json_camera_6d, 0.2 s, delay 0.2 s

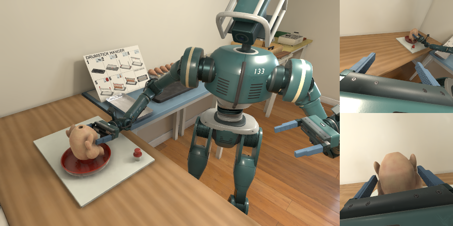R -334 93 902, -53 19 -83, -83 -34 45, 110. L 369 86 688, -95 29 8, -9 -52 85, 110. Base. Camera 693, 4 -85 -52
{"right": {"position": [-0.334, 0.093, 0.902], "rotation": [0.196, -0.921, -0.336, -0.827, -0.339, 0.449], "gripper": 0.110}, "left": {"position": [0.369, 0.086, 0.688], "rotation": [-0.290, -0.803, -0.521, -0.090, -0.519, 0.850], "gripper": 0.110}, "base": [0.000, 0.000, 0.000]}

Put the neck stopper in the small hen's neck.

{"right": {"position": [-0.312, 0.063, 0.911], "rotation": [0.198, -0.919, -0.340, -0.827, -0.343, 0.446], "gripper": 0.110}, "left": {"position": [0.369, 0.086, 0.688], "rotation": [-0.290, -0.803, -0.521, -0.090, -0.519, 0.850], "gripper": 0.110}, "base": [0.000, 0.000, 0.000]}
